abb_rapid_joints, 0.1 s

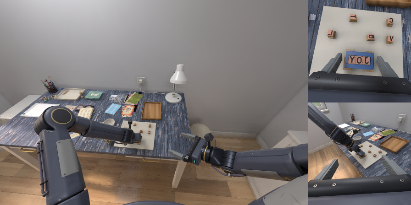R joints 19 12 -1 143 95 49 20, 378 -111 270, 56 76 -33, 79 -61 -6, 110. L joints 17 56 25 108 59 -36 96, 551 143 56, 53 -4 -85, -8 -100 0, 87. Torso joints 522. Camera 58 0 795, 76 1 -65, 1 -100 0
T_ROB_R: MoveAbsJ [18.6,12.0,-0.6,143.0,94.7,48.8,20.0], vmax, fine, tool0;
T_ROB_R: g_MoveTo 110.0;
T_ROB_L: MoveAbsJ [16.7,56.3,25.0,108.0,59.2,-35.6,96.4], vmax, fine, tool0;
T_ROB_L: g_MoveTo 87.4;
Set_torso [522.1];

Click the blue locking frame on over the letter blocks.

T_ROB_R: MoveAbsJ [18.6,12.1,-0.6,143.1,94.8,48.8,19.9], vmax, fine, tool0;
T_ROB_L: MoveAbsJ [16.3,54.0,25.2,109.2,61.4,-35.3,95.4], vmax, fine, tool0;
